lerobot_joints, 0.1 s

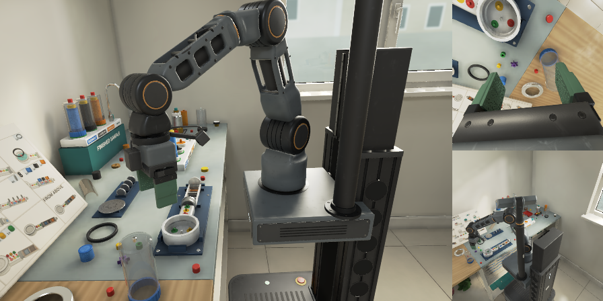R joints -43 14 102 1 61 7, 379 298 174, 1 3 -100, -57 82 2, 79. Torso joints 444. Base. Camera 243 775 427, -1 -94 -35, -100 2 -4
{"j1.pos": -42.7, "j2.pos": 14.5, "j3.pos": 102.5, "j4.pos": 1.0, "j5.pos": 61.1, "j6.pos": 7.2, "grip.pos": 84, "t1.pos": 443.7, "forward.pos": 0.0, "left.pos": 0.0, "turn_left.pos": 0.0}

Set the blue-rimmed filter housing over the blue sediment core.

{"j1.pos": -47.6, "j2.pos": 21.1, "j3.pos": 95.7, "j4.pos": -0.1, "j5.pos": 63.2, "j6.pos": 1.2, "grip.pos": 84, "t1.pos": 443.7, "forward.pos": 0.0, "left.pos": 0.0, "turn_left.pos": 0.0}
